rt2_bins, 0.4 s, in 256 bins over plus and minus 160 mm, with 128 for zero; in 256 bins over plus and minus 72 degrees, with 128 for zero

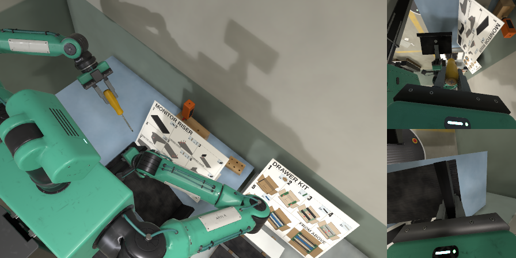R 303 50 270, 2 57 -82, 2 82 57, 16. L 387 206 458, -1 -72 -69, 97 -17 15, 27. Base. Camera 14 -324 1378, 45 22 -86, 63 -77 14

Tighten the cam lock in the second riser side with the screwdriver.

0 128 128 128 128 128 128 255 83 158 81 115 140 137 255 128 128 128
